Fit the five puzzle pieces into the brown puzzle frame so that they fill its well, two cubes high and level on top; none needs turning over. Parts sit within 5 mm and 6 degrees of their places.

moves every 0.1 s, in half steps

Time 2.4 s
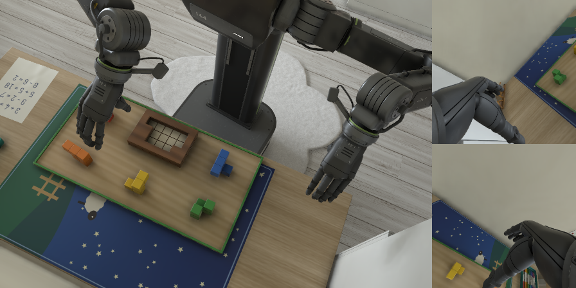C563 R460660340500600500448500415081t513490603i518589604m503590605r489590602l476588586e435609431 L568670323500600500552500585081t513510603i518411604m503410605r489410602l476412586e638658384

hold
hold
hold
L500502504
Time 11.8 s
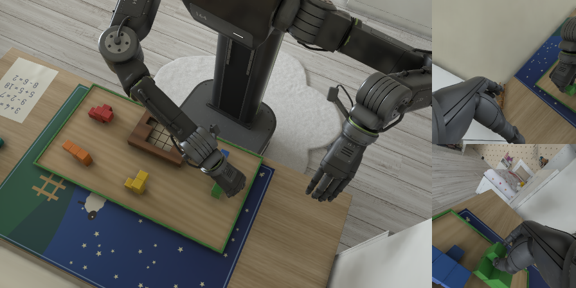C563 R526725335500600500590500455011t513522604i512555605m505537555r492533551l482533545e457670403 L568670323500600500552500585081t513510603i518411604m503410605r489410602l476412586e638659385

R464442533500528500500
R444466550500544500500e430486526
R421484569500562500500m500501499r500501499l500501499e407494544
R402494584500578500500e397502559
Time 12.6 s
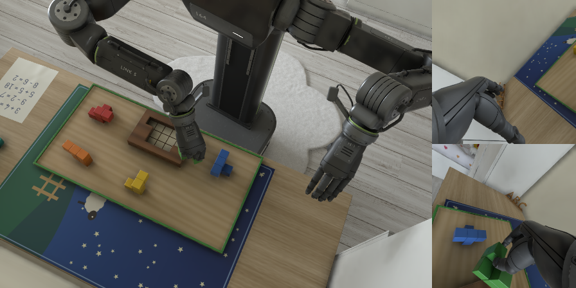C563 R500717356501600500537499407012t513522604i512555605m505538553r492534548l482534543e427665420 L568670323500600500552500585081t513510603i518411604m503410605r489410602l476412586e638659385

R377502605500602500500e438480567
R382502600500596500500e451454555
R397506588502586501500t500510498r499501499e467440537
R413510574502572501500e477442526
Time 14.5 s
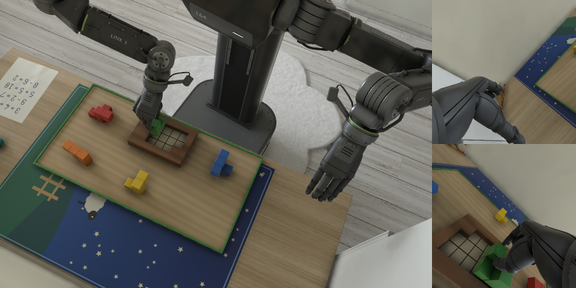C563 R472724379500600500459500409012t512522605i512555605m505538553r491536547l482535543e416653431 L568670323500600500552500585081t513510603i518411604m503410605r489410602l476412586e638658385

hold
hold
R501502503502500501500e507490490
R499504502504500502500e508486489
R499506502e513478484
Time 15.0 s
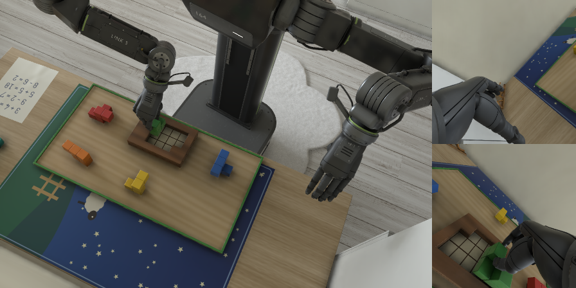C563 R472725379500600501459500409012t512522605i512555605m505538553r491536547l482535543e417652430 L568670323500600500552500585081t513510603i518411604m503410605r489410602l476412586e638658385

R498510504504500502500e512484486
R500512504e509484487
R500514504e512488486
R500514504e512488486
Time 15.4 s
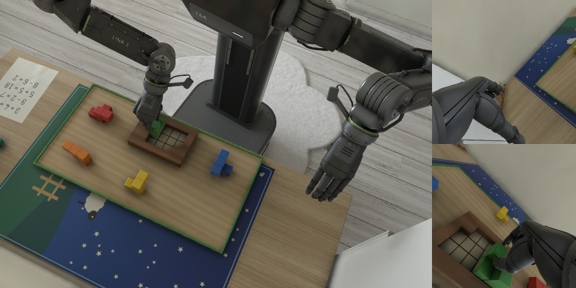C563 R472726379499600502460501409012t512522605i512555605m505538553r491536547l482535543e419650428 L568670323500600500552500585081t513510603i518411604m503410605r489410602l476412586e638658385

R499514506e511490488
R497514505e510494489
R497514505
R497516505
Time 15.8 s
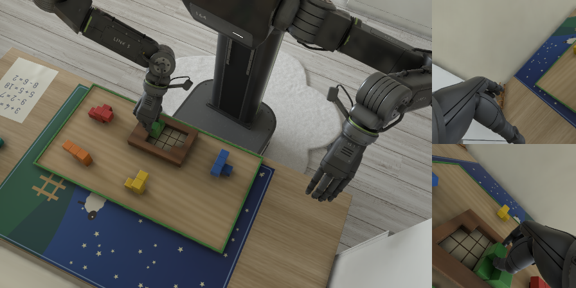C563 R472728379499600502459501409012t512522605i512555605m505538553r491536547l482535543e420648427 L568670323500600500552500585081t513510603i518411604m503410605r489410602l476412586e638659385

R500514504
R500510504
hold
hold
hold
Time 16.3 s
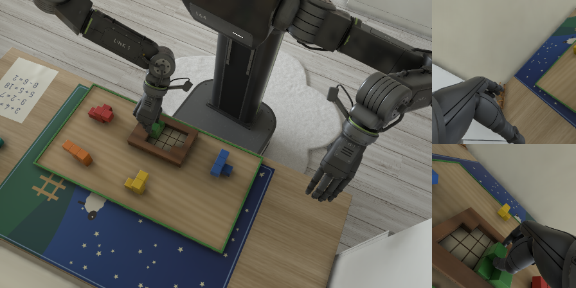C563 R471730379499600502459501409012t512522605i512555605m505538553r491536547l482535543e420649427 L568670323500600500552500585081t513510603i518411604m503410605r489410602l476412586e638659385

Rt500505499i501495499
Rt500499500i500499500
Ri500501500
Rt500499500i500502500
Rt500498500i500502500
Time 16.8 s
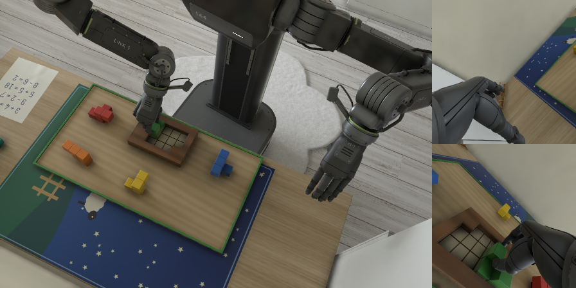C563 R471730379499600502459501409015t512520605i512557606m505538553r491536547l482535543e420649427 L568670323500600500552500585081t513510603i518411604m503410605r489410602l476412586e638659385

Rt500497500i500503500
Rt500496500i500505500m500499503r500500502l500499503
Ri500504500m500499506r500499503
Rm500499506r500498506l501499505
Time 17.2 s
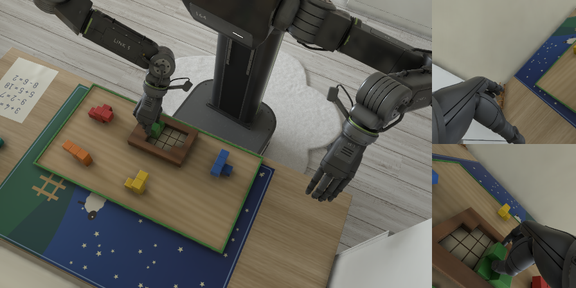C563 R471730379499600502459501409020t512517605i512562606m505536557r491535549l481534545e420649427 L568670323500600500552500585081t513510603i518411604m503410605r489410602l476412586e638659385

Rm500500505
Rm500500504r500500503l500500502
Rr500500502l500500501
Rl500500501
Rr500500502
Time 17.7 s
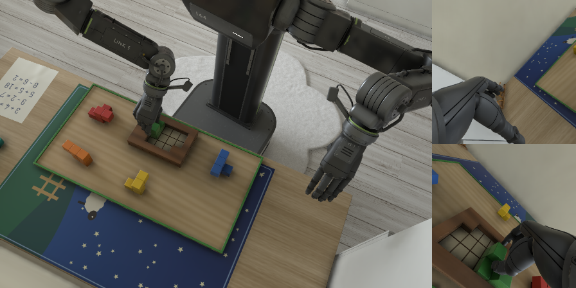C563 R471730379499600502459501409021t512516605i512562606m505536562r491534554l482534549e420649427 L568670323500600500552500585081t513510603i518411604m503410605r489410602l476412586e638659385

R500498504l500500501
R500490504
R492480507t500497500i500503500
R478470511
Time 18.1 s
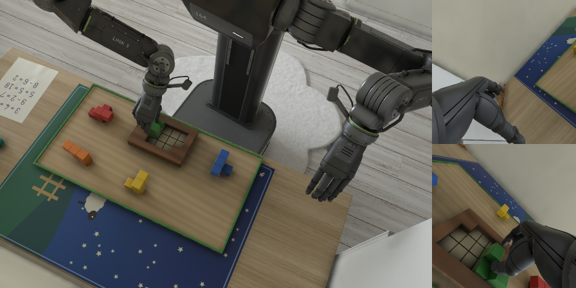C563 R471727379499600502459501409023t512515605i513564606m505536562r491534555l482534549e419648427 L568670323500600500552500585081t513510603i518411604m503410605r489410602l476412586e638659385

R453472520
R421482531498500499500e454478578
R391492540e442490610
R367498547e429520652
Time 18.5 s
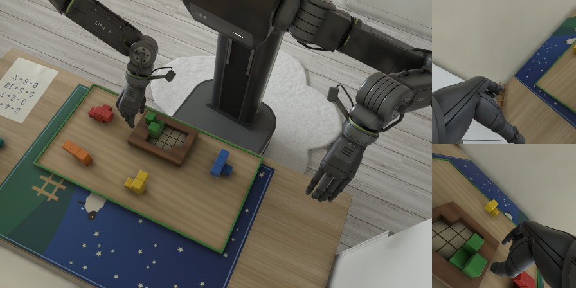C563 R458724383500600501460501409025t512513605i512565606m505536562r491534555l482534549e412644439 L568670323500600500552500585081t513510603i518411604m503410605r489410602l476412586e638659385

R358502552498500499500e438542669
R359502552e455548666
R378508547
R406516536
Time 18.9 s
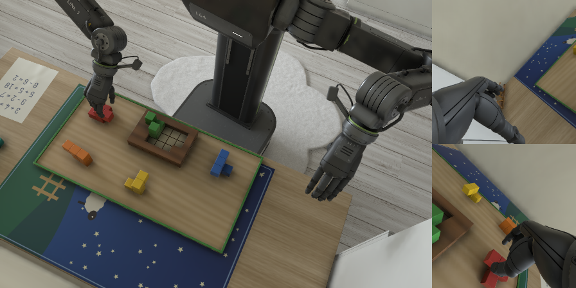C563 R437724390500600500460500408025t512513605i512565606m505536562r491534555l482534549e403651468 L567670323500600500552500585081t513510603i518411604m503410605r489410602l476412586e638659385

R438522524
R466526514
R484522509
hold
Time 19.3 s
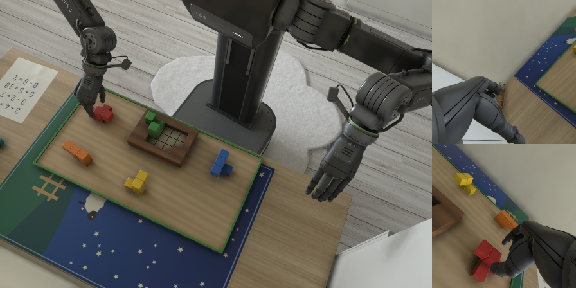C563 R431728392500600500460500408025t512513605i512565606m505536562r491534555l482534549e403653476 L568670323500600500552500585081t513510603i518411604m503410605r489410602l476412586e638659385

hold
R500504504
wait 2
R501506503
R501508503
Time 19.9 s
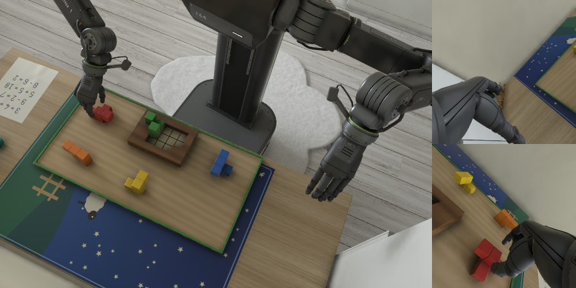C563 R431728392500600500460500409025t512513605i512565606m505536562r491534555l482534549e403654476 L568670323500600500552500585081t513510603i518411604m503410605r489410602l476412586e638659385

R501514503498498499500
R500520504t500503500i500497500l501499501
R500524504t501506499i501495499l501499500
R502526505t500503500i500497500l501499500
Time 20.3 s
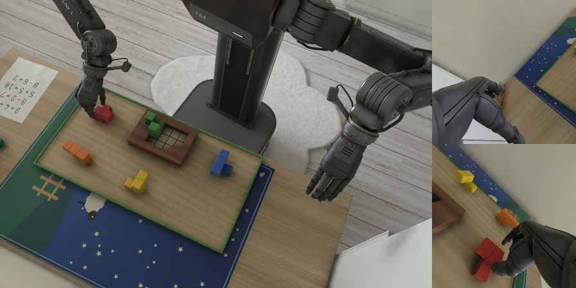C563 R431731392500600500460500408021t512516604i513563605m505536562r491534555l482533550e403655475 L568670323500600500552500585081t513510603i518411604m503410605r489410602l476412586e638659385

R501522503t500505500i500495500
R500518504
Rt500504500i500495500
R500506504t500504500i500495500
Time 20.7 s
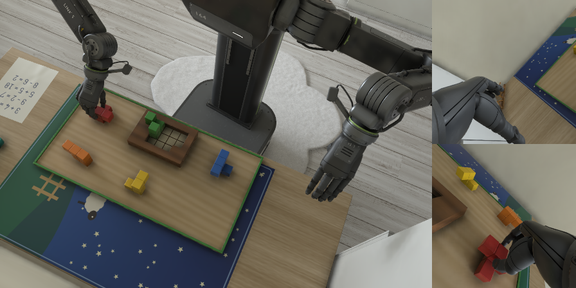C563 R431733392500600500460500408015t513520605i513558605m505536562r491534555l482532550e403656475 L568670323500600500552500585081t513510603i518411604m503410605r489410602l476412586e638659385

Rt500505500i500495500
Rt500499500
Rt500504499i500495499
Rt501510497i501491497m500500498r500500497l500501498
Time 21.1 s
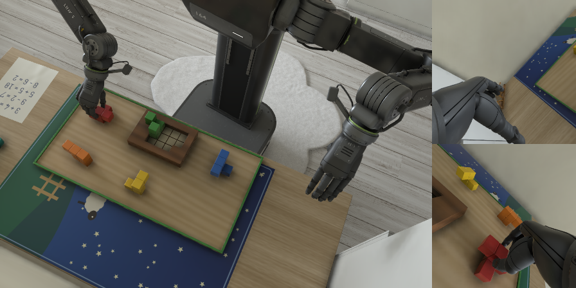C563 R431733392500600500460500408013t512520605i513555606m505536562r491534555l482532550e403656475 L568670323500600500552500585081t513510603i518411604m503410605r489410602l476412586e638659385

Rm500500497l501500498
Rt501512497i502491497l501500498
Rt501511498m500500497r500500498l500500498
R500496504r500500498l500500498
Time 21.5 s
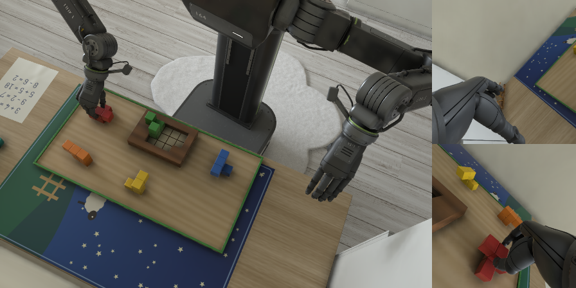C563 R431733392500600500460500408011t513522604i513555605m505536559r492534552l483533547e403656475 L568670323500600500552500585081t513510603i518411604m503410605r489410602l476412586e638659385

R500484504t501510498m500500497r500500498l500500498
R503460504500496500500
R505434503500492500500m500500497r500500498l500501498e500462496
R512416502500480500500e501454503
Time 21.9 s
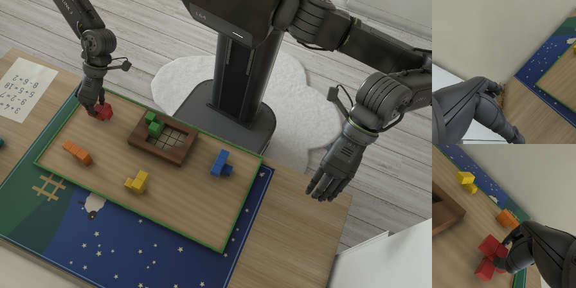C563 R431728392500600500462500408011t513522605i513555605m505536556r492534550l482533545e403654476 L568670323500600500552500585081t513510603i518411604m503410605r489410602l476412586e638659385

R521410500500464500500
R532428499500442500500m500501498r500501498l500501499e503470504
R540450496500426500500e502478492
R550474495500410500500
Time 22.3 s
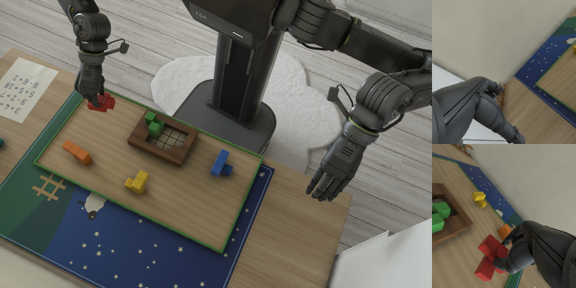C563 R435716391500600500488500401012t513522605i513555605m505537553r492534548l482534543e403649481 L568670323500600500552500585081t513510603i518411604m503410605r489410602l476412586e638659385

R554488492498400499500e500486457
R559496491499394497500e499488443
R560500489497392496500
R560500489497392496500
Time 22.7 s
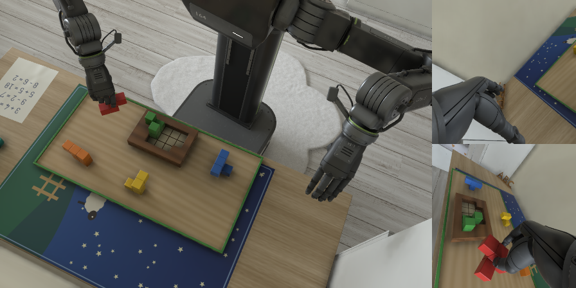C563 R444714390500600501543501410012t513522605i513555605m505537553r492535548l482535543e403647477 L568670323500600500552500585081t513510603i518411604m503410605r489410602l476412586e638659384

R563500488497390496500
R564500491497390496500
R566500490497390496500e512528382
R565500492499390497500e520526377
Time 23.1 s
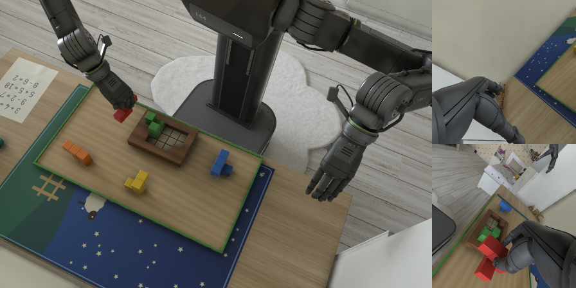C563 R454714388500600501587501450012t513522605i513555605m505537553r492535548l482535543e404649465 L568670323500600500552500585081t513510603i518411604m503410605r489410602l476412586e638659384

R564500491499390497500e530528366
R564502491499390497500e539524367
R561500491500390496500e550516362
R561502491501390498500e562514361
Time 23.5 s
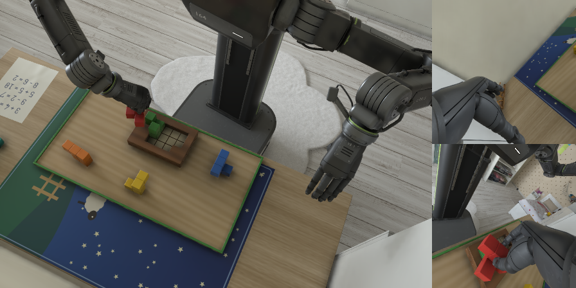C563 R464714386501600501600499509012t513522605i513555605m505537553r492535548l482535543e408651447 L568670323500600500552500585081t513510603i518411604m503410605r489410602l476412586e638659385

R563500492501392498500e576492359
R563500492500392500500e591470362
R558500492500396500500e606448368
R553500494500406500500e613444381
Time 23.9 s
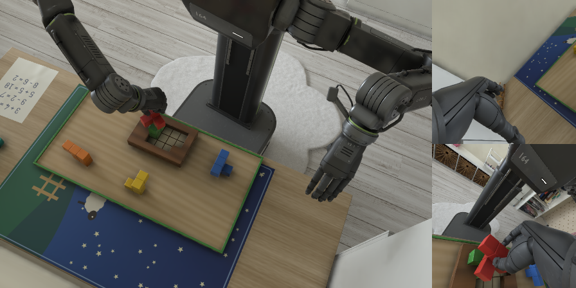C563 R474714384501600501577498564012t513522605i513555605m505537553r492535548l482535543e420646427 L568670323500600500552500585081t513510603i518411604m503410605r489410602l476412586e638659385

R546500495500418500500e614442400
R533500497500436500500e600456422
R523502499500454500500e582468444
R513508500500472500500e557492460
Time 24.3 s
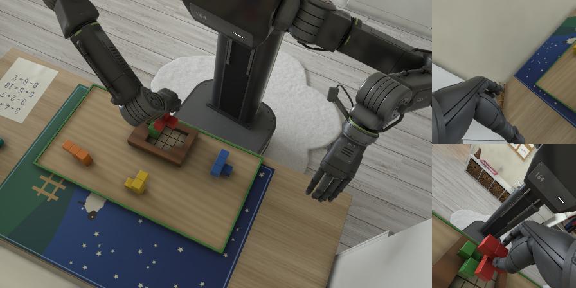C563 R480714382500600502546498589012t513522605i513555605m505537553r492535548l482535543e434636415 L568670323500600500552500585081t513510603i518411604m503410605r489410602l476412586e638659385

R508514502
R503514504499494502500
hold
hold
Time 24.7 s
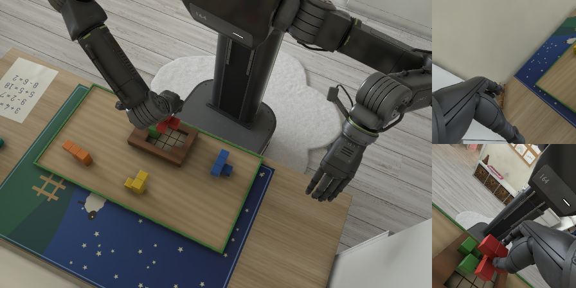C563 R481716382500600502540498592012t513522605i513555605m505537553r492535548l482535543e438635413 L568670323500600500552500585081t513510603i518411604m503410605r489410602l476412586e638659384

hold
R500502504498500499500
hold
R500500504
hold
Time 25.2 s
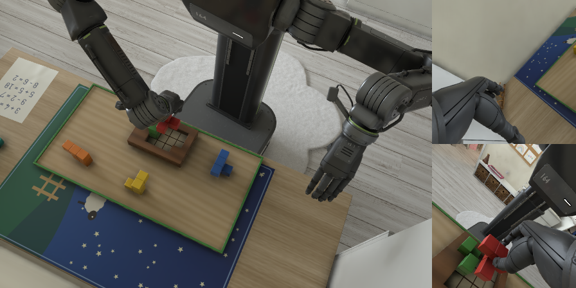C563 R481716382500600502540498592012t513522605i513555605m505537553r492535548l482535543e437635413 L568670323500600500552500585081t513510603i518411604m503410605r489410602l476412586e638659385

R500502504498502499500
R501504503
R501508503498504499500
R500510504498502499500
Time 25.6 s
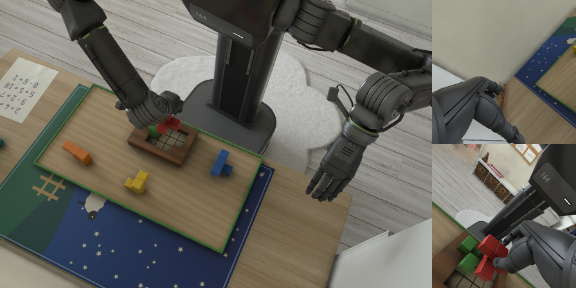C563 R481717382501600501541499591012t513522605i513555605m505537553r492535548l482535543e437635414 L568670323500600500552500585081t513510603i518411604m503410605r489410602l476412586e638659385

R500512504
R500514504
R500516504
R500516504
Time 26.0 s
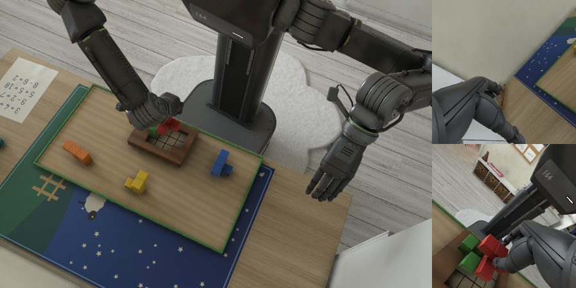C563 R481719382501600501541499591012t513522605i513555605m505537553r492535548l482535543e437637413 L568670323500600500552500585081t513510603i518411604m503410605r489410602l476412586e638659385

R500516504
R500514504
R500514504
R500514504
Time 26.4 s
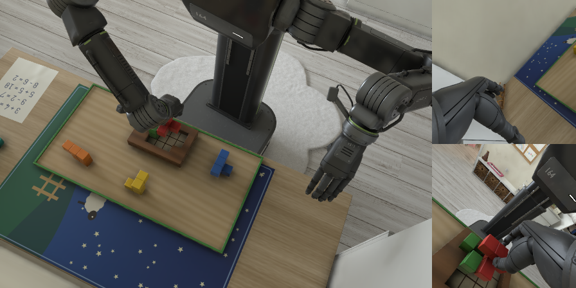C563 R481721382501600501541499591012t513522605i513555605m505537553r492535548l482535543e437638413 L568670323500600500552500585081t513510603i518411604m503410605r489410602l476412586e638659385

R500516504
R500516504500502500500e515520485
R500514504t502510497i500491498r500501499e515520485
R500514504
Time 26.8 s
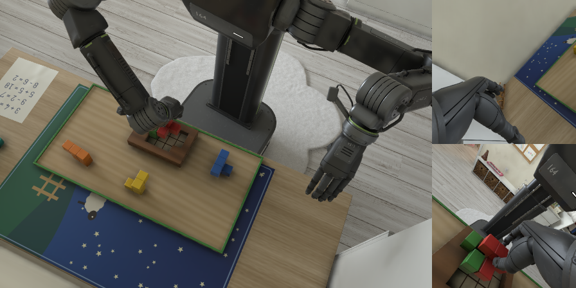C563 R481723382501600501542499591011t513522604i513555605m505537553r492535547l482535543e437639412 L568670323500600500552500585081t513510603i518411604m503410605r489410602l476412586e638659385

R500514504
R498516504
R498516504
R498516504
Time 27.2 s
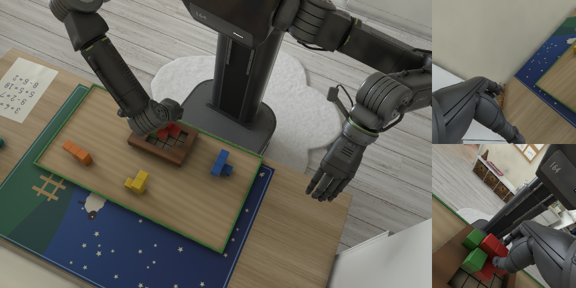C563 R481726382501600501542498591011t514523604i512556606m505537553r492535547l482535543e438641412 L568670323500600500552500585081t513510603i518411604m503410605r489410602l476412586e638659385

R498514504
R499514506
R499514506
R499516506500498500500t500509498i502489497r500501500
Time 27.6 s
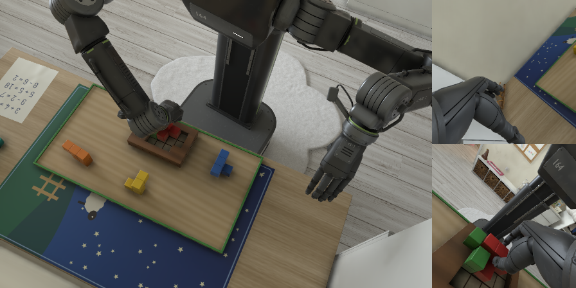C563 R481728382501600501542499591011t514523604i512556606m505537553r492535547l482535543e438642411 L568670323500600500552500585081t513510603i518411604m503410605r489410602l476412586e638659385

R499516506
R499514506
R499510506
hold
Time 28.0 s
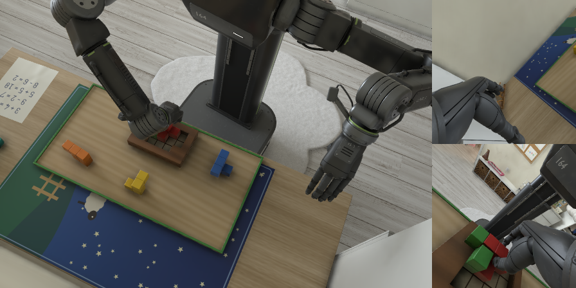C563 R481730382501600501541498591011t513522604i513555605m505537553r492536547l482535543e438644411 L568670323500600500552500585081t513510603i518411604m503410605r489410602l476412586e638659385

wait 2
Rt500505499i501495499
Rt501500500i500500501
Rt500499500i500501500
Rt500498500i500501500
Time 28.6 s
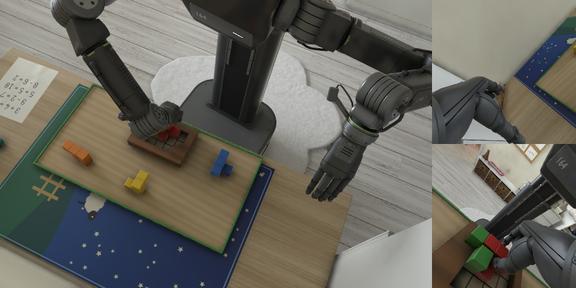C563 R481730383501600501541498591014t513521604i513557606m505537553r492536547l482535543e438644411 L568670323500600500552500585081t513510603i518411604m503410605r489410602l476412586e638659385

Rt500498500i500502499
Rt500497500i500503500
Rt500496500i500505500m500499504r500498502l500500501
Rt500497500m500499506r500498503l501498503
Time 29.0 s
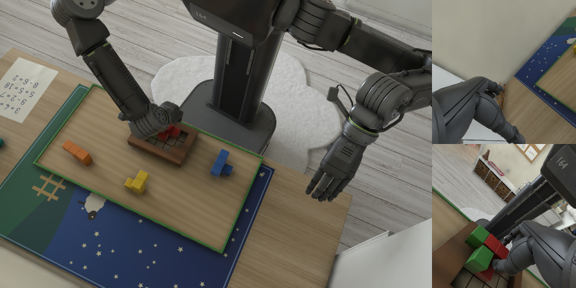C563 R481730383501600501541498591018t513518604i513560606m505537554r492536547l482535543e438644411 L568670323500600500552500585081t513510603i518411604m503410605r489410602l476412586e638659385

Rm500499506r500498505l500498504
Rm500500505r500500504l500499503
Rm500500504r500500503
Rl501500501
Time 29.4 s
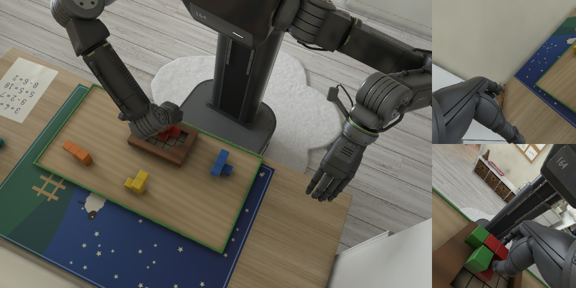C563 R481730383501600501541498591020t513516604i513562606m505536561r492534553l482533547e438644411 L568670323500600500552500585081t513510603i518411604m503410605r489410602l476412586e638659385

Rr500500502l501499502
R500500504l500500501
R500496504r500500502l500500501
R500488504l500500501
R498478499498504499500t500497500i500503500
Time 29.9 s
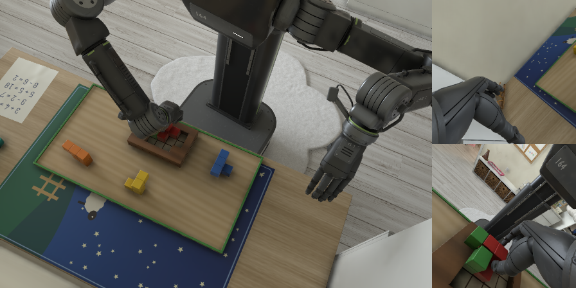C563 R481729383501600501541498591021t513516604i513562606m505536562r492534555l482532549e437644411 L568670323500600500552500585081t513510603i518411604m503410605r489410602l476412586e638659385

R497468494498510499500l500500501
R493468483500522500500
R486478470500536500500
R480490451499554502500e487542502
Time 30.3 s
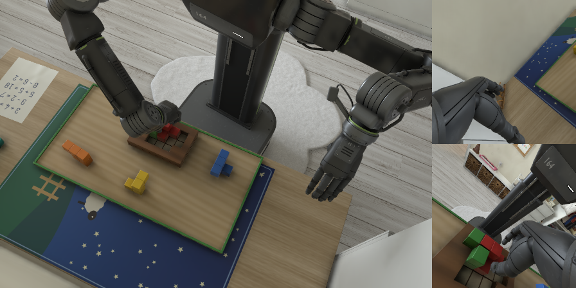C563 R480724379502600501553499585025t513514604i513565606m505536562r492534555l482532550e435642413 L568670323500600500552500585081t513510603i518411604m503410605r489410602l476412586e638659385

R474498434499570502500e485556503
R469500421499586502500e486564501
R465500412500596500500e486566504
R463500408498600499500e490564502
